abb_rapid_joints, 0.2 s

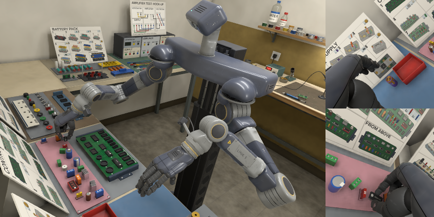R joints 61 48 -73 105 24 -86 44, 514 -289 54, 0 0 -100, 95 -33 0, 2, tips 15 34 124, 16 58 126, 7 44 69, -10 40 61, -21 39 56. L joints 73 62 -64 128 56 -84 27, 441 235 191, 19 -4 -98, -96 20 -20, 96, tips 15 12 123, 21 -106 124, 4 -106 125, -13 -107 122, -28 -104 102. Torso joints 560. Base. Camera 832 599 741, -62 -62 -48, -75 64 14
T_ROB_R: MoveAbsJ [61.3,48.4,-73.3,104.8,24.2,-85.9,43.7], vmax, fine, tool0;
T_ROB_R: g_MoveTo 2.2;
T_ROB_R: Set_thumb [14.8,33.8,124.5];
T_ROB_R: Set_index [15.8,58.4,126.1];
T_ROB_R: Set_middle [6.6,43.5,69.3];
T_ROB_R: Set_ring [-9.7,40.1,61.3];
T_ROB_R: Set_little [-21.2,39.3,55.6];
T_ROB_L: MoveAbsJ [73.3,62.3,-64.3,128.3,56.1,-83.7,26.9], vmax, fine, tool0;
T_ROB_L: g_MoveTo 96.0;
T_ROB_L: Set_thumb [15.1,12.0,123.1];
T_ROB_L: Set_index [21.1,-105.7,124.2];
T_ROB_L: Set_middle [4.0,-106.2,125.3];
T_ROB_L: Set_ring [-12.5,-106.9,121.5];
T_ROB_L: Set_little [-28.1,-104.4,102.2];
Set_torso [560.2];
Set_base [0.0,0.0,0.0];

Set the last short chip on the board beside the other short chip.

T_ROB_R: MoveAbsJ [63.0,47.7,-75.3,114.0,26.0,-91.1,42.9], vmax, fine, tool0;
T_ROB_R: g_MoveTo 0.0;
T_ROB_R: Set_thumb [15.8,42.8,122.5];
T_ROB_R: Set_index [17.3,49.8,122.9];
T_ROB_R: Set_middle [6.6,43.5,66.3];
T_ROB_R: Set_ring [-9.7,40.1,58.3];
T_ROB_R: Set_little [-21.0,40.2,54.4];
T_ROB_L: MoveAbsJ [73.4,62.2,-64.4,128.3,56.0,-83.6,26.9], vmax, fine, tool0;
Set_base [0.0,-0.1,0.0];
